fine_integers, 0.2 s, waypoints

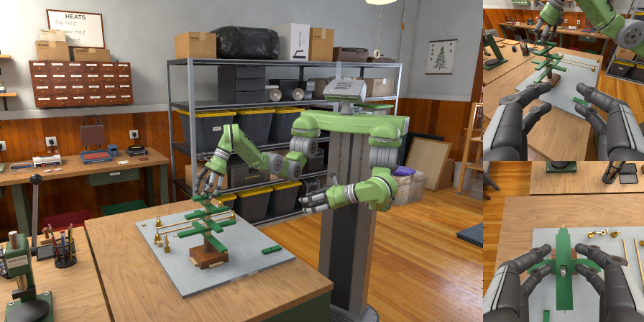R 751 -282 305, 46 -18 -87, -37 -93 0, 36, tips 18 -26 147, 18 26 146, -18 27 147, -18 -27 147. L 632 99 321, 2 -92 -39, -100 -3 0, 38, tips 18 27 147, 18 -27 147, -18 -27 147, -18 27 147. Base. Camera 1624 567 749, -77 -59 -25, -61 80 0
75092,-28159,30484,28951,-5522,7725,3568,1844,-2595,14662,1842,2573,14623,-1842,2692,14655,-1842,-2700,14668,63185,9948,32067,15259,-14822,10045,3757,1843,2692,14657,1842,-2666,14667,-1842,-2708,14653,-1842,2711,14658,0,0,0

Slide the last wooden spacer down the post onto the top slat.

74837,-28054,30984,28954,-5359,7747,3638,1844,-2617,14665,1842,2534,14605,-1842,2677,14696,-1842,-2600,14668,63248,9943,32036,15322,-14879,9992,3772,1842,2642,14667,1842,-2679,14664,-1842,-2681,14668,-1842,2668,14670,-60,-17,6
